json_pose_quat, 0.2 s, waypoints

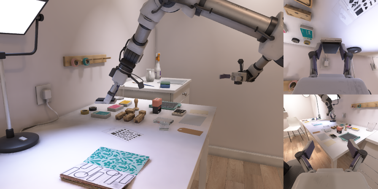R 650 -55 917, -18 98 0, 98 18 0, 96. L 562 666 874, 23 43 -87, -89 45 -1, 54. Camera -346 873 1090, 91 -36 -21, -37 -93 0
{"right": {"position": [0.650, -0.055, 0.917], "rotation": [0.543, -0.452, -0.543, -0.454], "gripper": 0.096}, "left": {"position": [0.562, 0.666, 0.874], "rotation": [0.217, -0.510, 0.822, 0.129], "gripper": 0.054}}

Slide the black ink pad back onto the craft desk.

{"right": {"rotation": [0.540, -0.456, -0.541, -0.456]}, "left": {"position": [0.486, 0.717, 0.844], "rotation": [0.180, -0.680, 0.688, 0.180], "gripper": 0.044}}
